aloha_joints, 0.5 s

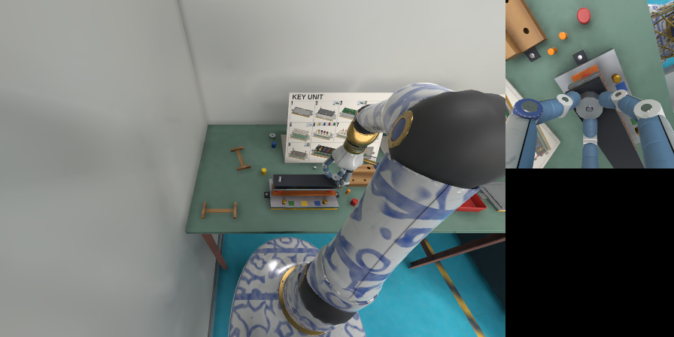R joints 27 12 5 116 -2 52 -145, 411 -147 129, -1 0 -100, -55 83 0, 25, tips 0 -21 146, 17 10 146, -18 11 146. Torso joints 520. Base. Camera 15 151 687, 61 0 -79, 0 -100 0
[0.478, 0.207, 0.092, 2.030, -0.028, 0.909, -2.527, 0.18, 0.000, -0.021, 0.146, 0.017, 0.010, 0.146, -0.018, 0.011, 0.146, 0.520, 0.000, 0.000, 0.000]

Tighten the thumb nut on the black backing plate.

[0.343, 0.206, -0.057, 2.030, 0.009, 0.911, -1.366, 0.07, 0.000, -0.008, 0.140, 0.002, 0.001, 0.138, -0.005, 0.002, 0.138, 0.520, 0.000, 0.000, 0.000]
